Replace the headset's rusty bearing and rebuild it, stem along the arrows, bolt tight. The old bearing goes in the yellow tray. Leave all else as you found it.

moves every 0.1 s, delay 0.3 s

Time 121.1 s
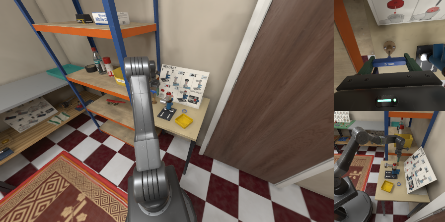C543 R470634452500600501590501455081e469547361

hold
hold
hold
R500484498
R501467498
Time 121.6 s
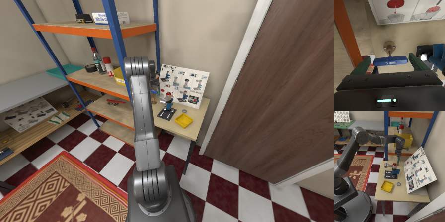C543 R470634452500600501590501456105e469547361

R504459495502498499500
R509462490503496498460
R519468481505493498460
R528477474507490497460
R532481471509488496500
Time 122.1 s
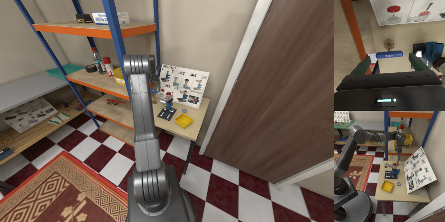C543 R471622451500600502590501457105e470543357

R532484471510487496466
R532485470510487497500
R531485470510488498500
R531485471509488498500
R528488473508489499500
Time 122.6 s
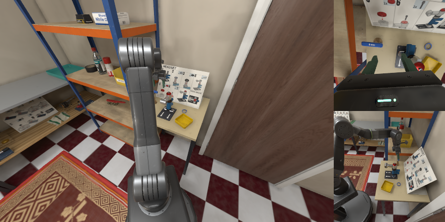C543 R486609438504598517597501475065e477526337

R519498481506492499500
R510507489503496499500
R503507495
R500502497501500500500
hold
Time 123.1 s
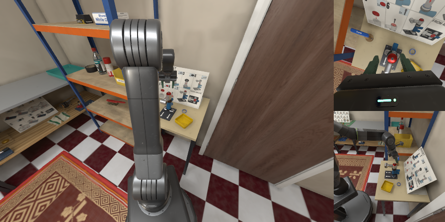C543 R502603425501594534600501496058e484517317

R499500499500500500500
hold
R499503499
R499511497
R499520497
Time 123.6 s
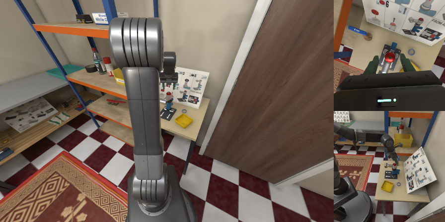C543 R503605423500594535600500498058e484517316

R499521498
R500517498
R500509498
R499503498
hold
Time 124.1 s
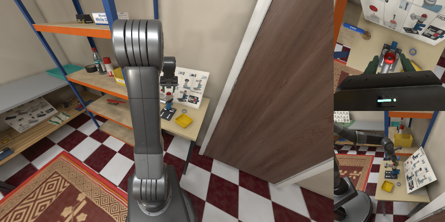C543 R503612423500594534600500498058e484517318

R499500499500500500460
R499500499500500500460
R499500499500500500460
hold
R499500498500500500463
